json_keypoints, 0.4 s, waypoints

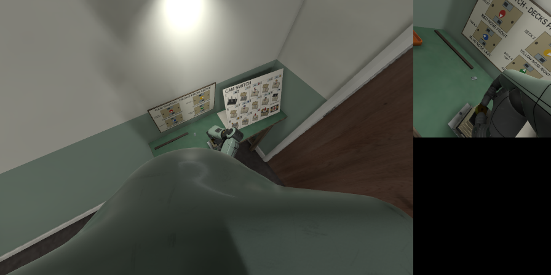R 504 -155 72, 3 1 -100, 86 51 3, 8, tips 22 37 128, 24 74 131, 8 54 76, -14 51 68. Camera 92 -14 965, 44 -10 -89, -22 -98 0
{"arm": {"points": [500.1, -156.8, 192.3, 491.7, -162.6, 71.9, 515.8, -148.4, 72.8], "thumb": [22.2, 36.7, 128.5], "index": [23.7, 73.8, 130.6], "middle": [8.4, 53.8, 76.3], "ring": [-13.5, 50.5, 68.3]}}

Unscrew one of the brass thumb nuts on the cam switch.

{"arm": {"points": [502.9, -157.6, 191.2, 500.0, -163.6, 71.0, 508.3, -145.4, 71.5], "thumb": [22.4, 42.2, 125.9], "index": [24.7, 67.4, 127.2], "ring": [-13.5, 51.1, 67.1]}}
